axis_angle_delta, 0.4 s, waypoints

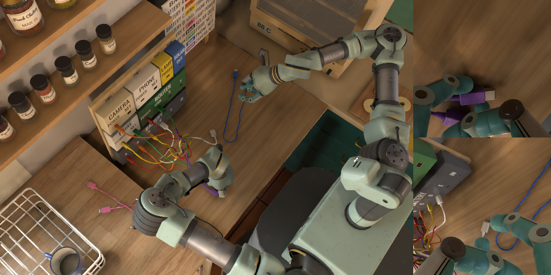R 521 -240 189, 58 28 -77, -69 -33 -64, 28, tips 0 29 102, 17 9 147, -16 9 147. L 389 4 17, -7 -19 -98, -36 -91 20, 30, tips 0 -28 102, 17 -10 147, -18 -10 147. Base. Camera 148 435 1333, 27 -36 -89, -77 -64 2

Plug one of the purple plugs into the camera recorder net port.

right position: 0.0 0.0 0.0; thumb: 0.0 0.0 0.0; index: 0.0 0.0 0.0; middle: 0.0 0.0 0.0
left position: 0.0 0.1 -0.3; rotation: -0.15 0.98 0.12 0.2; gripper: 0.8; thumb: 0.0 0.0 0.0; index: -1.2 0.4 -0.4; middle: 1.2 0.4 -0.4
base: 0.0 0.0 0.0
